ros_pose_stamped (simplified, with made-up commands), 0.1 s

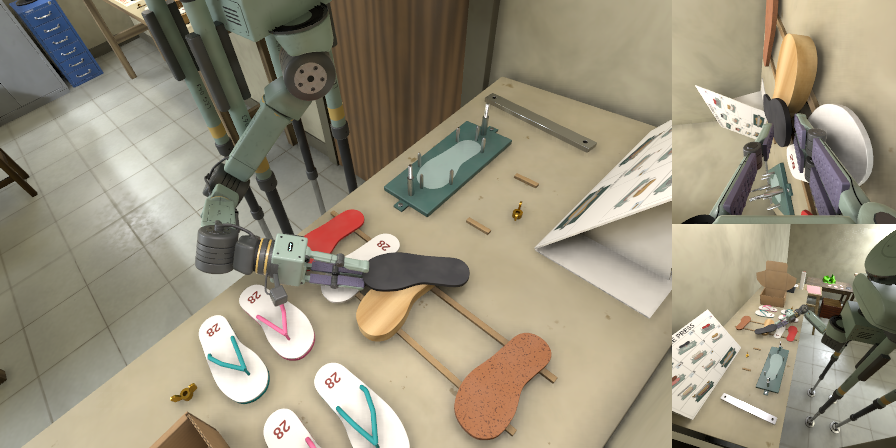R 588 -228 46, 69 65 -32, -23 -22 -95, 26. Base. Camera 917 -437 632, -57 33 -76, 66 74 -17
pose: {position: {x: 0.5882, y: -0.2279, z: 0.0458}, orientation: {x: -0.747, y: 0.321, z: -0.232, w: 0.534}}
gripper: {position: 0.0260}
base: {forward: 0.0000, left: 0.0000, turn_left: 0.000}

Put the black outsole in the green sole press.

pose: {position: {x: 0.5805, y: -0.2352, z: 0.0571}, orientation: {x: -0.747, y: 0.321, z: -0.231, w: 0.534}}
base: {forward: -0.0002, left: -0.0001, turn_left: 0.000}
